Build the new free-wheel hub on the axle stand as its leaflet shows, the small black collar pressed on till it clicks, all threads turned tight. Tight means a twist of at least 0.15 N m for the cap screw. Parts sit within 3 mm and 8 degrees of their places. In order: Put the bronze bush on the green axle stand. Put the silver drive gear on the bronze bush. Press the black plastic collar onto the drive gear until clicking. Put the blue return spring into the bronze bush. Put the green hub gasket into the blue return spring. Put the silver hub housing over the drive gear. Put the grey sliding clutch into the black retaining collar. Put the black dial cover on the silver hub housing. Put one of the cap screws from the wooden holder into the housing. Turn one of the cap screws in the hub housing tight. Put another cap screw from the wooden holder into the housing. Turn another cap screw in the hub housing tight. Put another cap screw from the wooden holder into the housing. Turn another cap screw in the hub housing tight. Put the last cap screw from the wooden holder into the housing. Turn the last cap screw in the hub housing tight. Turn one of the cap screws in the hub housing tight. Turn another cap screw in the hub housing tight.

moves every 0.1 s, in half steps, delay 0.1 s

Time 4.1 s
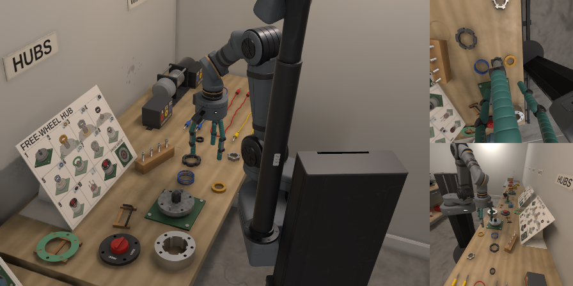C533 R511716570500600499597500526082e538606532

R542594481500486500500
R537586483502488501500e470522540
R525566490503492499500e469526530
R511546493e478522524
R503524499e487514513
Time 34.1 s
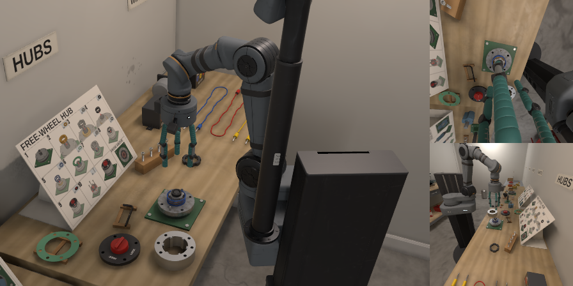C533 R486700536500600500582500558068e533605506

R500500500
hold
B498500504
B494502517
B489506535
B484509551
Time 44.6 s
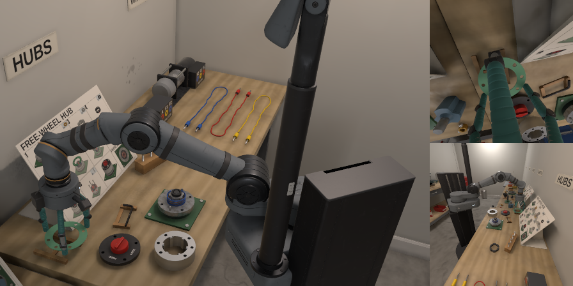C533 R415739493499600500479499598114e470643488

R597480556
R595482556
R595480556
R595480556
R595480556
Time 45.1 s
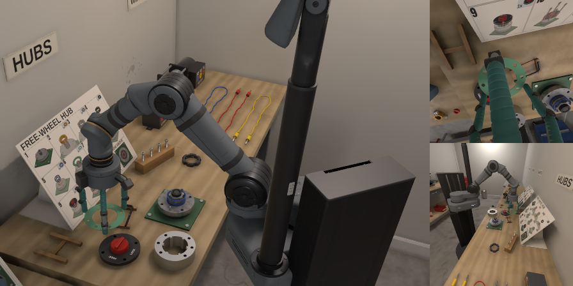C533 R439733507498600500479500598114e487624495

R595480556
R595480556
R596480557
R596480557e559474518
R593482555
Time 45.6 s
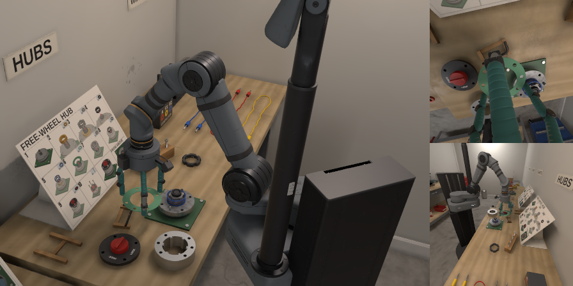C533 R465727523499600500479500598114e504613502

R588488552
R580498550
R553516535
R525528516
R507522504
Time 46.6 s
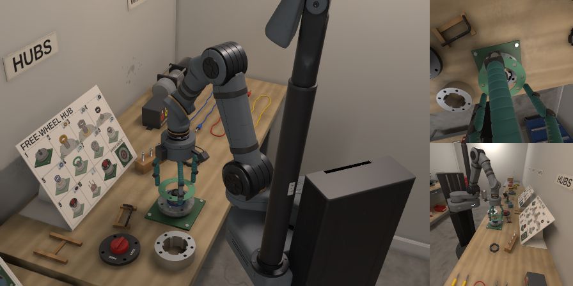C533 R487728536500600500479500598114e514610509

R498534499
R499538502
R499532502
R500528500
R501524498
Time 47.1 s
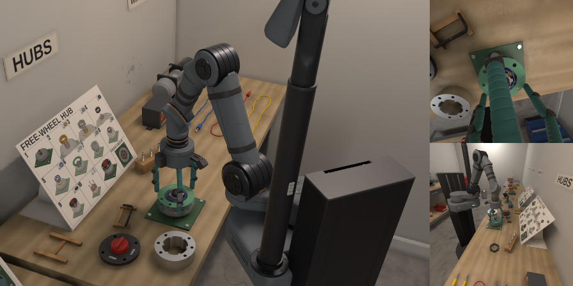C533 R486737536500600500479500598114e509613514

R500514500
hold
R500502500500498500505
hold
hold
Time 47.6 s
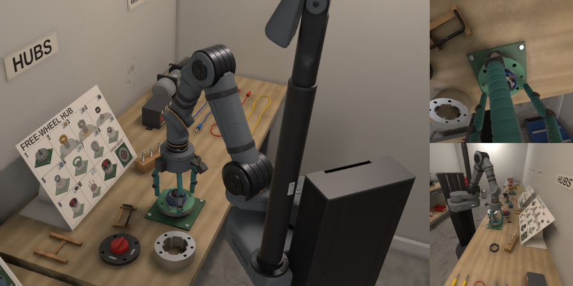C533 R486739536500600500478500598114e508614516

hold
hold
R500500500500500500510
hold
hold
hold
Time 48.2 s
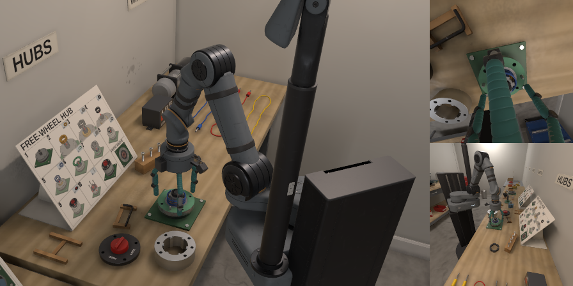C533 R486739536500600499478501598123e508614516

R500490500
R500470500
R499444497502502501500
R500422493500506500500
R502428478500522500504
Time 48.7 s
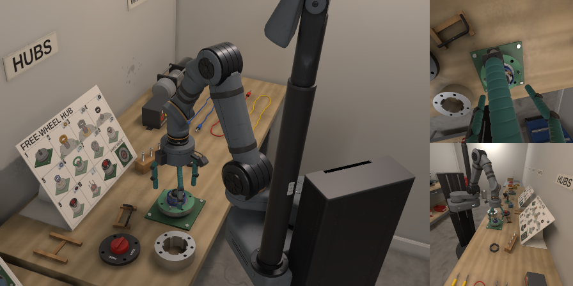C533 R486730536500600500479500598124e512611512

R503460453500548500500
R505490428498574499500
R505506409498594499500
R507514398500602500500
R506516395500604500500e504502422
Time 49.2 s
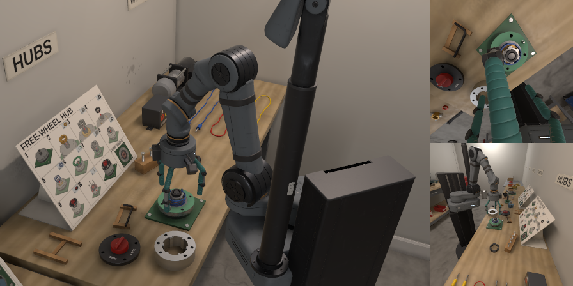C533 R487724519500600500539500592127e519607496

R507514398500604500500e506504422
R507514401498604499500e508504430
R506518410498592499500
R505526428500574500500
R499500502500500500500
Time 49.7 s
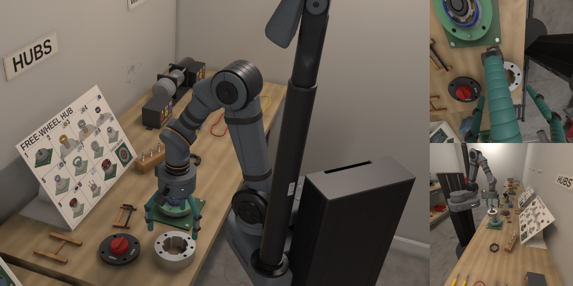C533 R489728493500600500597500526128e521607477

hold
hold
hold
hold
hold
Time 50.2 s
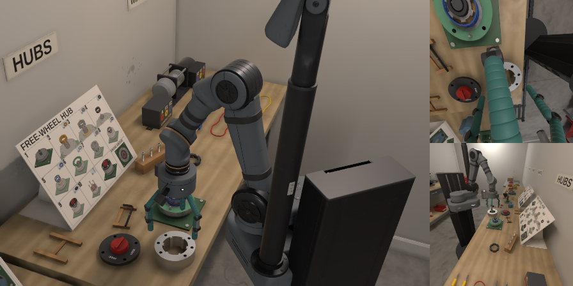C533 R489728495500600500595500532128e521607477

R500500500 B501499500
R499500494 B503497501
R496500488 B506495503
R493500484500502500500 B508493503
R493500484 B508492503
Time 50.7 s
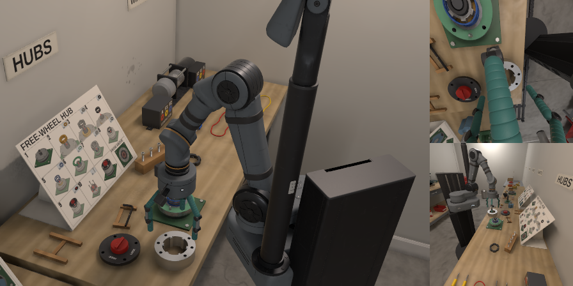C533 R489728495500600500595500532128e521607478

R495500485 B508493503
R496500488 B506495503
B503497502
R499500497
hold
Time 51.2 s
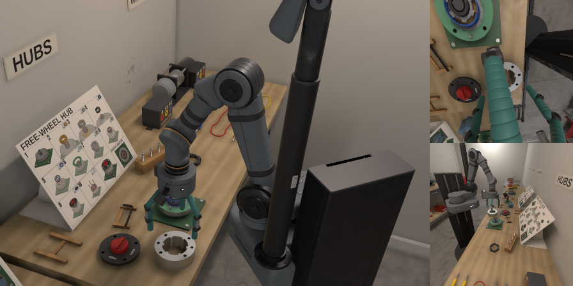C533 R489728495500600500595500533128e522608480

hold
hold
hold
R501506491500510500500
R502512482500520500500
R502520473500530500500
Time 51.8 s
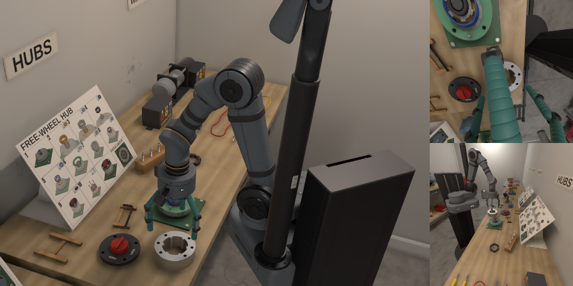C533 R489729494500600500596500528128e521608479

R500500500500500500500
hold
hold
hold
hold
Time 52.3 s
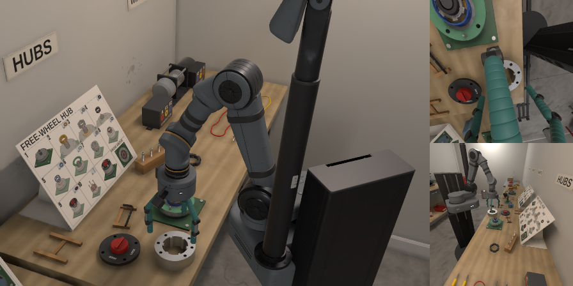C533 R489729493500600500597500526128e521608479

hold
hold
hold
Re498494511
hold
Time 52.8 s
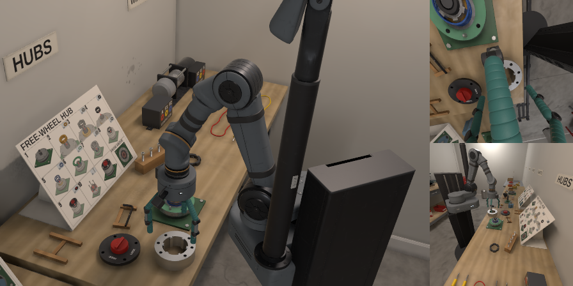C533 R489729493500600500597500526128e521608479

hold
hold
Re497498508
hold
hold
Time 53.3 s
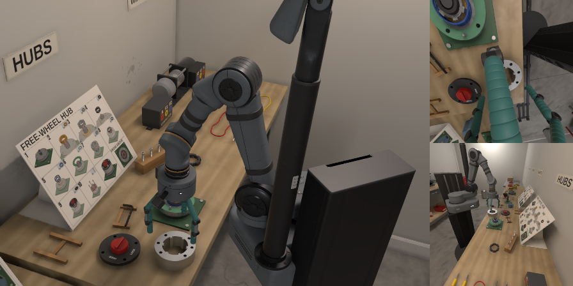C533 R489729493500600500597500526128e521607481

hold
B501499502
B504496510
B509491522
B516485536
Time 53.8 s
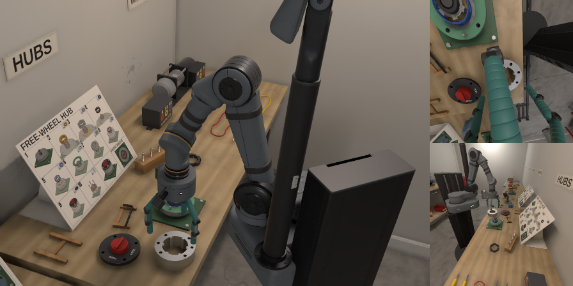C533 R489729493501600500596499527128e521607482

B521479548
B524473558
B527469566
B528465572
B527461575
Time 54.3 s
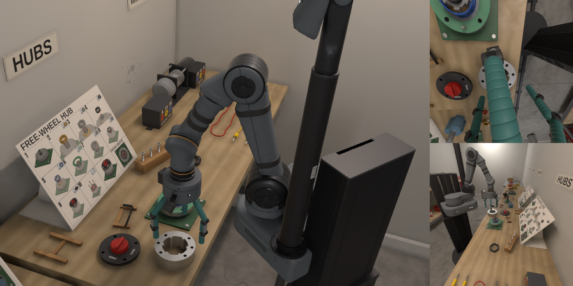C533 R494729491501600500590499544128e527607486

B526459576
B523459575
B518460571
B515463565
B512468556
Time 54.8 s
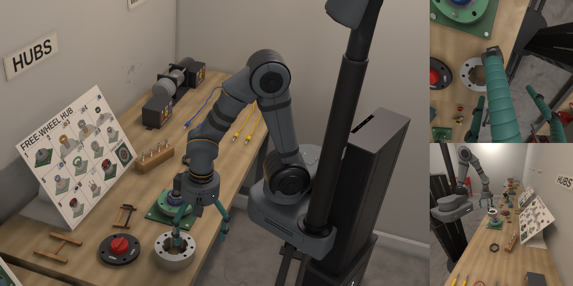C533 R507729489500600500574499567128e540607493

B508474545
B504480534
B502488521
hold
hold
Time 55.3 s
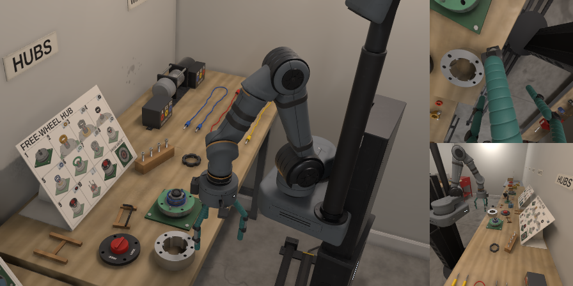C533 R517729489500600500563500578128e549607498

hold
hold
hold
hold
hold
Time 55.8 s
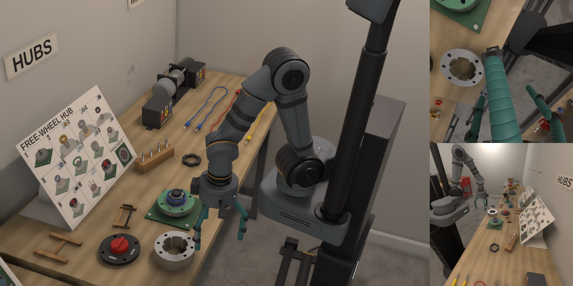C533 R517729489500600500563500578128e549607498

hold
R498500499500502500500
R488502500500510500500
R474504500500522500500
R458506500500538500500
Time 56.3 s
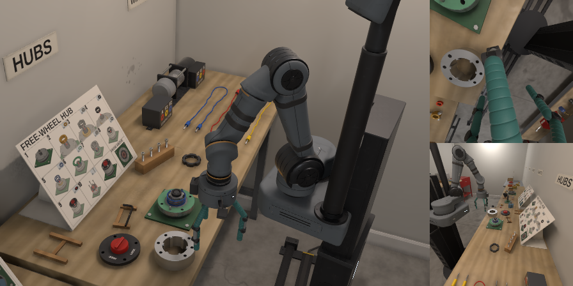C533 R516729489500600500565500576128e548607498

R442506499500550500500
R427508500500564500500
R421510498499572502500
R426512499501566503500
R439512500501554503500
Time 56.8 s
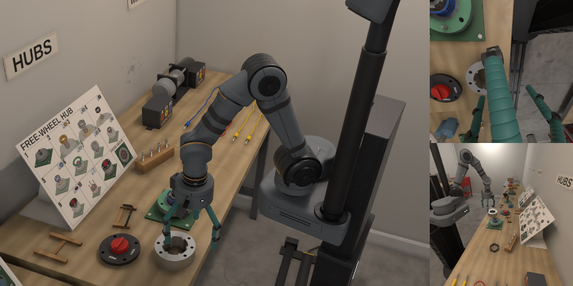C533 R497732488501600500596499529128e533613497

R461516499499536502500
R478520498499518502500
R491514499499506502500
hold
hold
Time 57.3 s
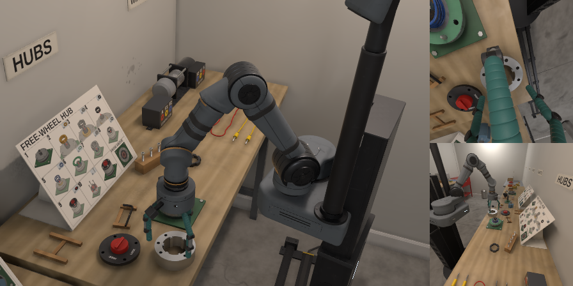C533 R490736488501600500600499506128e527617496

hold
hold
R501518498
R502536497
R502542497
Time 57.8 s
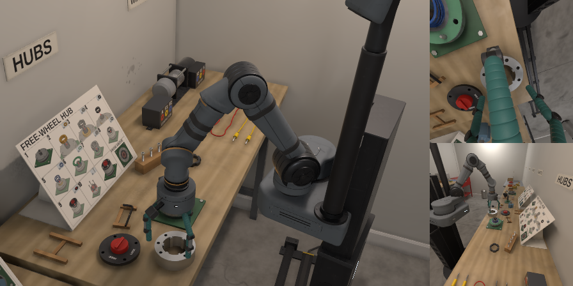C533 R490737488500600500600500506128e526617496

R501536498500502500479
R501522498
R500508500
hold
hold
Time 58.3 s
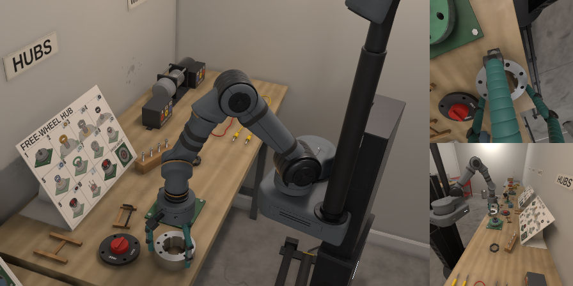C533 R490744488501600500600499505117e522621495

hold
hold
hold
R500484500500498500500
R501464503500494500500
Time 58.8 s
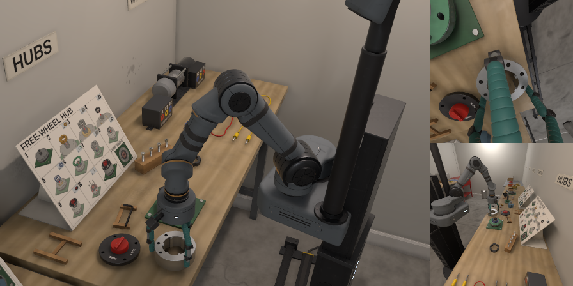C533 R490744488500600500600500505115e522621495

R506444513500482500490
R515432526499466502500
R520438548499444502500
R520450567500424500500
R510458582501418498500
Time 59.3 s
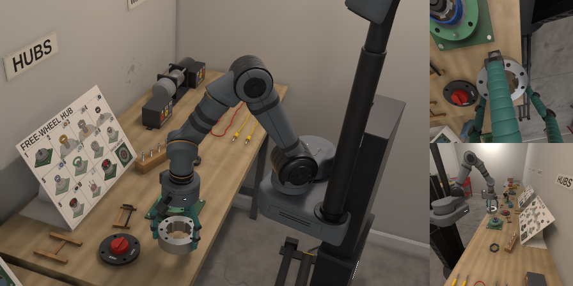C533 R493730495499600500592501538114e533611503

R502460591501422498500
R493462595501428498500
R486464595503434499500
R477468594503438499500
R474472592500444500500e487500544
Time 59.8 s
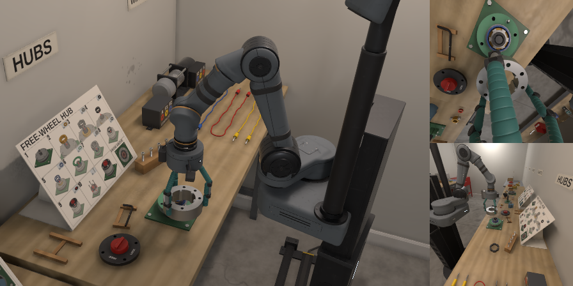C533 R493721517500600500552500585114e536607515

R475484581500454500500e480502539
R481500566502464501500e475504536
R488516538502476501500e475508525
R495524516
R501516503
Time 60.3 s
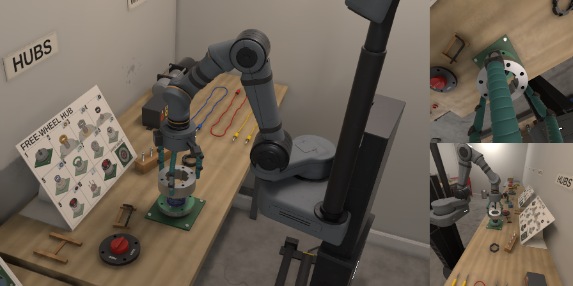C533 R487721536500600499515501599114e529608526

hold
hold
hold
R500508500
R501522498
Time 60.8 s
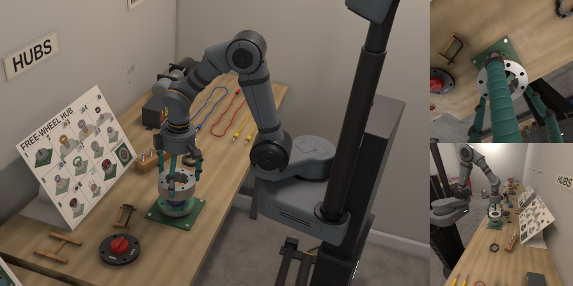C533 R487723536500600500515500599114e528608526

R501528498
R501526498
R503522499
R502518501
R500514500
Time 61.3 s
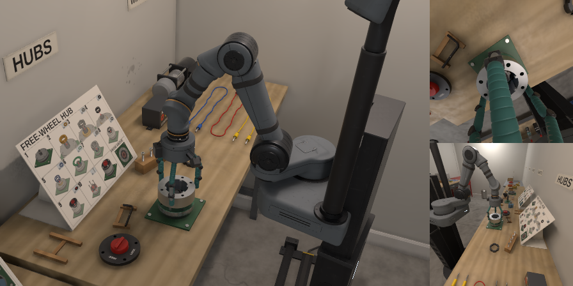C533 R487730536500600500515500599114e523611527

R501514498
R501508498
hold
hold
R500500500500500500510
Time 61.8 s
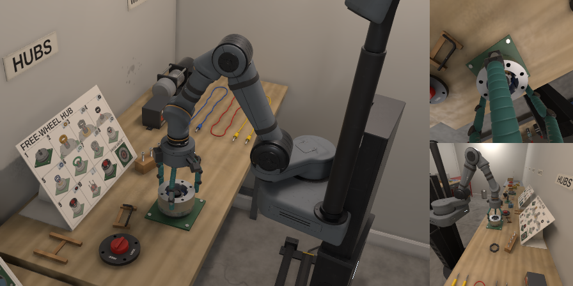C533 R487734536500600500515500599114e520612528

hold
hold
hold
R502496501
R502480501
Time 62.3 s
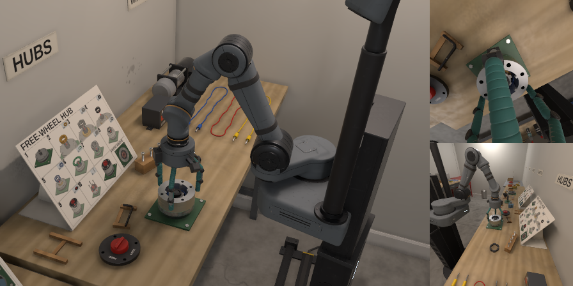C533 R487734536500600500515500599125e520612528

R500460500
R500434504500502500500
R502422515500508500460
R507444549500522500500
R512476583500534500500
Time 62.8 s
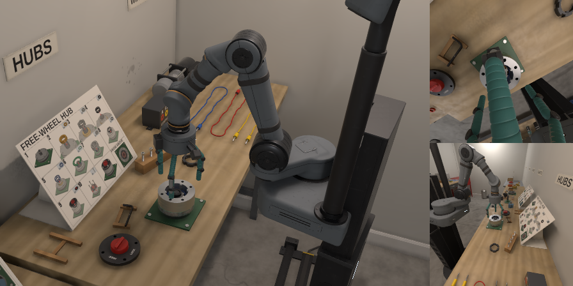C533 R487719538499600500519500598124e531607527

R513500604499544497500
R514510610499546497500
R515514608500546500500
R514512607502546501500
R515512608503546499500
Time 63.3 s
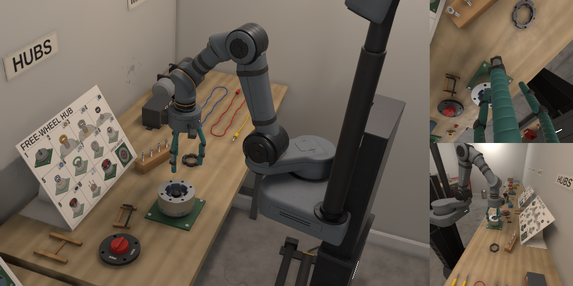C533 R490720563500600499553501585088e529608540

R515512608501544498500
R515512606500544500500
R515514606502544501500
R514520596502540501500
R510532579502534501500
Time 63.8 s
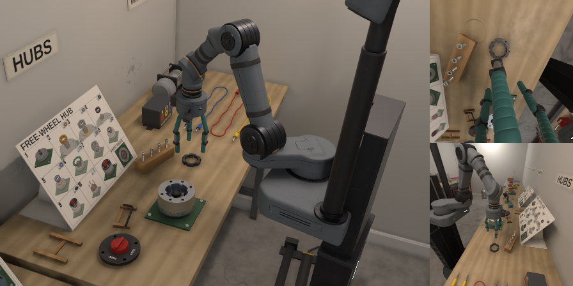C533 R494723592500600499583500556085e525612559

R504550550502522501500
R502562523503510499500
R500558504e479532515
R499544497e486522508
R499522497e493510503
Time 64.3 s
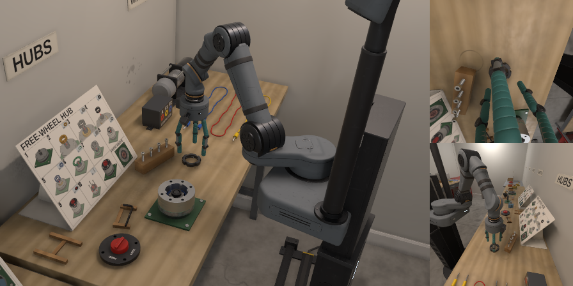C533 R496736604501600499592500540085e520620572

hold
R500500500
hold
hold
hold
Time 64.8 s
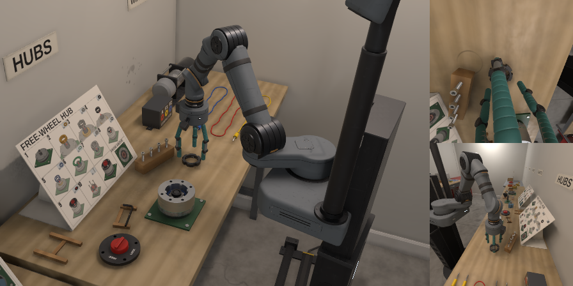C533 R496739604500600500592500540085e519621573

R500512500499498502500
R499522497
R499526497500498500500
R499522497500496500476
R499514497
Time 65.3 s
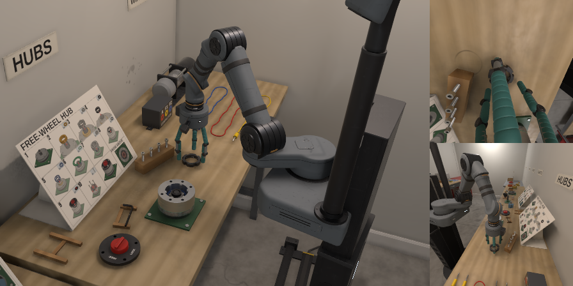C533 R496743604500600500591500541085e518623574

R500506500
hold
hold
hold
hold
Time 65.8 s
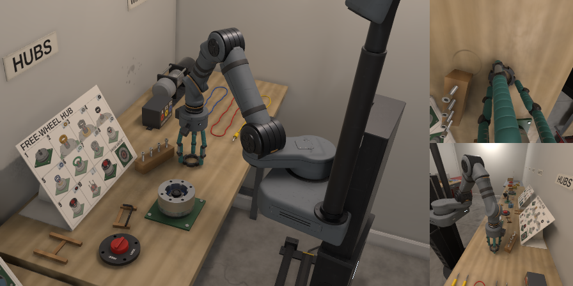C533 R496745603500600500591500543070e518624575

hold
R501480498
R500460493
R496444469501496498500
R494440442501494498500
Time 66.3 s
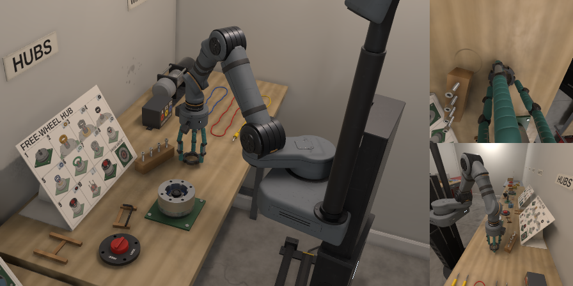C533 R496741603500600500591500543069e519622573

R490448418500490500500
R486460404500488500500
R487466400500488500500
R487466400498488499500
R488466398498488499500
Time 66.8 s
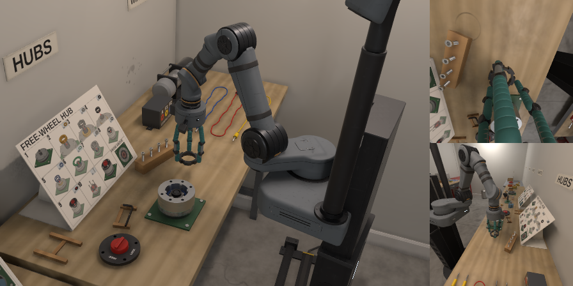C533 R493728582500600501586500550069e524612553

R487466400498488499500
R487466400498488499500
R487466400498488499500
R487468400499488502500
R486472404499488502500
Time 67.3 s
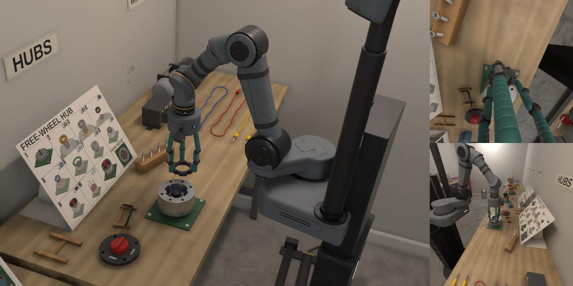C533 R489719554500600501580499560069e530608533

R491492419498490499500
R492516441498492499500
R493530470
R496530491
R502520501
